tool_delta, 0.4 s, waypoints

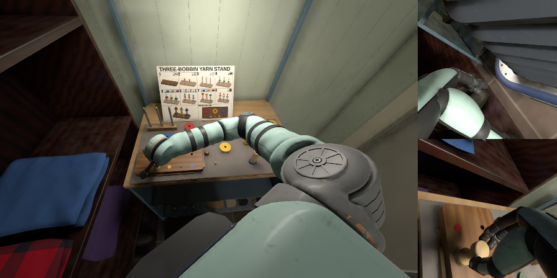R -203 523 297, 0 100 0, -72 0 69, 22, tips 12 22 104, 18 57 105, 3 55 105. L -211 969 -208, 4 96 -28, 13 -28 -95, 81, tips 13 10 103, 18 -89 104, 3 -90 105. Base. Head -36 48. Camera 1435, 3 77 63, 100 -4 0

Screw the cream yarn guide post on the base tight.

R499499501501500415505t500498500i500503500m500502500 L500500500t500500500 B500500500
